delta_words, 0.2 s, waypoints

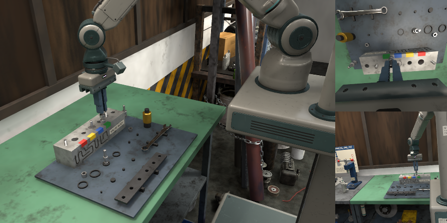R -198 422 802, 1 100 0, -45 1 -89, 6. Base. Camera 556, 0 47 88, 100 0 0

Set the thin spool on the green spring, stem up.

R left 14 down 4 away 22 tipaway 0 close 6 B500500500
